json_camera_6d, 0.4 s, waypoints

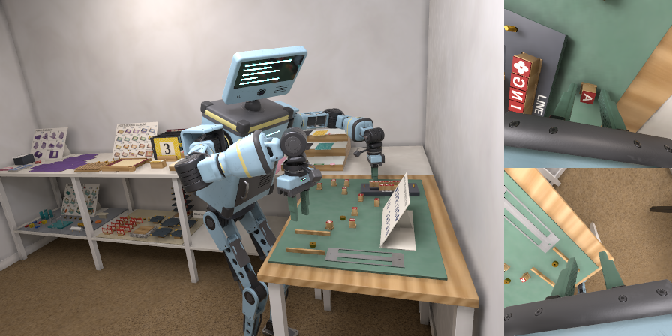R 135 128 979, 12 95 29, -74 28 -61, 36. L 592 48 1679, 11 95 28, 15 -29 94, 36. Base. Camera 633, -11 -95 -29
{"right": {"position": [0.135, 0.128, 0.979], "rotation": [0.663, 0.144, -0.735, -0.739, 0.280, -0.612], "gripper": 0.036}, "left": {"position": [0.592, 0.048, 1.679], "rotation": [-0.982, 0.067, 0.176, 0.150, -0.292, 0.945], "gripper": 0.036}, "base": [0.000, 0.000, 0.000]}

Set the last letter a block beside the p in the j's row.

{"right": {"position": [0.135, 0.128, 0.979], "rotation": [0.663, 0.144, -0.735, -0.739, 0.280, -0.612], "gripper": 0.036}, "left": {"position": [0.592, 0.048, 1.679], "rotation": [-0.982, 0.067, 0.177, 0.150, -0.291, 0.945], "gripper": 0.000}, "base": [0.000, 0.000, 0.000]}
